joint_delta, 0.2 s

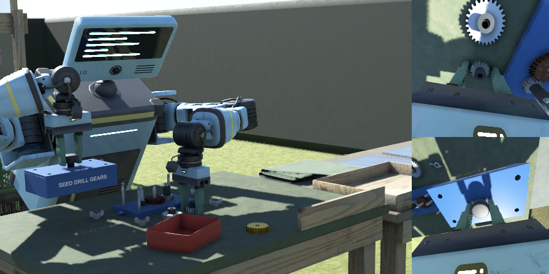R joints 146 62 -83 123 116 -106 66, 387 -276 179, -1 1 -100, -1 -100 -1, 35. L joints 128 18 -95 96 94 -87 -12, 498 36 12, 0 1 -100, -100 0 0, 52. Torso joints 321. Base. Camera 1897 -1135 490, -74 65 -15, 66 75 -2

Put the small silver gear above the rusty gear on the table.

R502499501499502498501490 L506500506500506493500500 B500500500
